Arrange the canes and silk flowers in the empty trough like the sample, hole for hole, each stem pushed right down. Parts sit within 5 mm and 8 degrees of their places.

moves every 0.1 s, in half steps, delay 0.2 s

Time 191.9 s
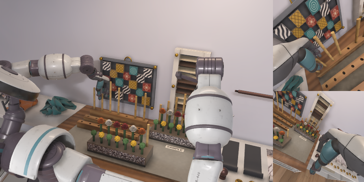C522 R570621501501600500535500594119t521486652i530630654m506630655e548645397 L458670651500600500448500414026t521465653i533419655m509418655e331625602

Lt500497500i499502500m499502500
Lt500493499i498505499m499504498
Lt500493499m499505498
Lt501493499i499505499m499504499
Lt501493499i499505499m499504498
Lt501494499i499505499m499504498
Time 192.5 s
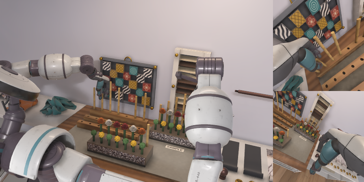C522 R570621501501600500535500594119t521486652i530630654m506630655e548645397 L458670651500600500448500414017t521460653i532423654m508422653e331625602

Lt501494499i499505499m499504498
Lt501494499i499505499m499504498
Lt501494499i500505499m499504498
Lt501493498i500505498m500504498
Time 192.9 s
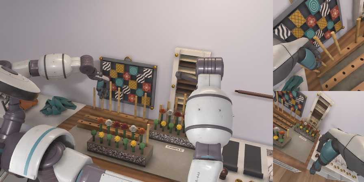C522 R570621501501600500535500594119t521486652i530630654m506630655e548645397 L458669651500600500448500414005t523453652i531428653m507427651e331625602

Lm500504498
Lt500494498i500502499
L500496500
L500482500i500501500
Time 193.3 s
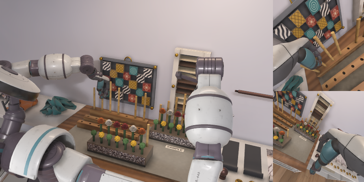C522 R570621501501600500535500594119t521486652i530630654m506630655e548645397 L458670651500600500448500414000t524450651i531432652m506429650e331625602

L500460500502500501500
L500436500
L500420500e508460492
L500410498e510450489
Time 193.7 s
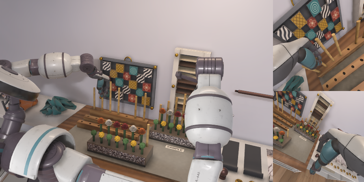C522 R570621501501600500535500594119t521486652i530630654m506630655e548645397 L458666651500600500448501414000t524449651i531432652m506429650e332624602

L501408487
L505422455498502500500
L511444421498506500500
L514468398498508500500e494472491
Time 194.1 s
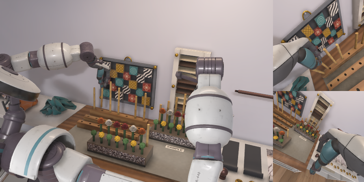C522 R570621501501600500535500594119t521486652i530630654m506630655e548645397 L458649650500600501448501414000t524449651i531432652m506429650e333615600

L514480389498508500500e492476492
L513494387496508501500e499482494
L515502387496510501500e499488496
L516506389496510501500e503490497
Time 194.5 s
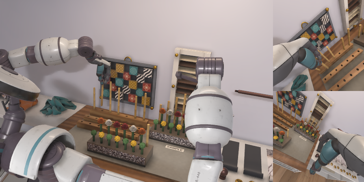C522 R570621501500600500535500594119t521486652i530630654m506630655e548645397 L460640631500600500444500417000t524449651i531432652m506429650e332609598

L514512389496510501500e510492498
L514518389494510501500e514494499
L514522391496510501500e518496500
L513530402496508499500e516498500
